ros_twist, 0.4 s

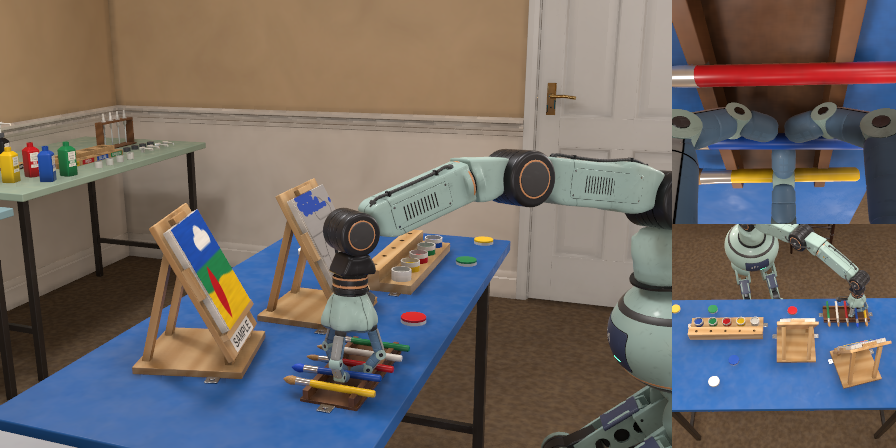R 563 410 18, 2 9 -100, -70 71 5, 11, tips 0 -14 131, 10 4 130, -14 8 133. Base. Camera 427 1634 608, 12 -96 -25, -99 -12 -1

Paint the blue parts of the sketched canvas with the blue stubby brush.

twist: {linear: {x: 0.000, y: -0.001, z: -0.004}, angular: {x: 0.00, y: 0.00, z: 0.00}}
gripper: {position: 0.018}
thumb: {thumb_x: 0.000, thumb_y: -0.017, thumb_z: 0.002}
index: {index_x: 0.019, index_y: 0.004, index_z: 0.004}
middle: {middle_x: -0.027, middle_y: 0.016, middle_z: 0.010}
cmd_vel: {linear: {x: 0.000, y: 0.000}, angular: {z: 0.000}}
